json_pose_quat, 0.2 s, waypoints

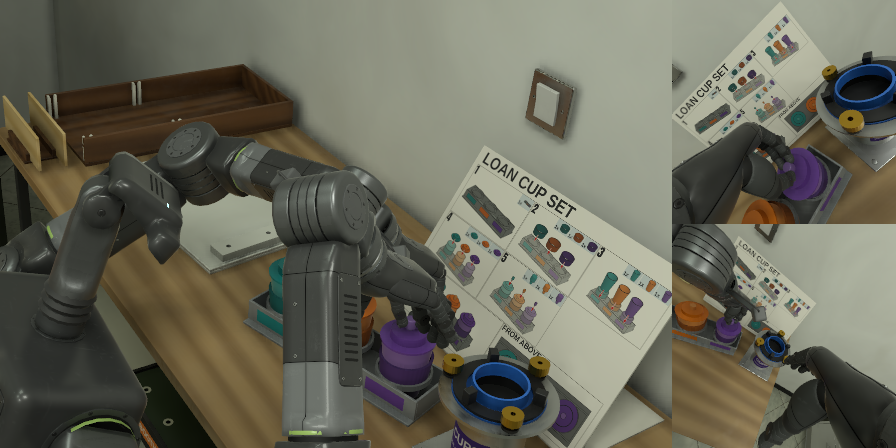R 395 -313 1123, 0 0 -100, 100 0 0, 96, tips 15 -12 123, 21 106 124, 4 106 125, -13 107 122, -28 104 102. L 574 -132 976, 0 0 -100, -100 10 0, 7, tips 15 -34 124, 24 -57 125, 6 -56 125, -10 -43 56, -22 -42 51. Base. Camera -106 -975 1759, 46 72 -51, 86 -50 8
{"right": {"position": [0.395, -0.313, 1.123], "rotation": [0.001, -0.707, -0.707, 0.000], "gripper": 0.096, "thumb": [0.015, -0.012, 0.123], "index": [0.021, 0.106, 0.124], "middle": [0.004, 0.106, 0.125], "ring": [-0.013, 0.107, 0.122], "little": [-0.028, 0.104, 0.102]}, "left": {"position": [0.574, -0.132, 0.976], "rotation": [0.001, -0.673, 0.740, 0.000], "gripper": 0.007, "thumb": [0.015, -0.034, 0.124], "index": [0.024, -0.057, 0.125], "middle": [0.006, -0.056, 0.125], "ring": [-0.010, -0.043, 0.056], "little": [-0.022, -0.042, 0.051]}, "base": [0.000, 0.000, 0.000]}

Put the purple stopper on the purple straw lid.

{"right": {"position": [0.396, -0.313, 1.123]}, "left": {"position": [0.575, -0.132, 0.972], "rotation": [0.000, -0.673, 0.740, 0.000], "gripper": 0.000, "thumb": [0.017, -0.045, 0.120], "index": [0.022, -0.050, 0.123], "middle": [0.006, -0.051, 0.123], "little": [-0.021, -0.041, 0.051]}}
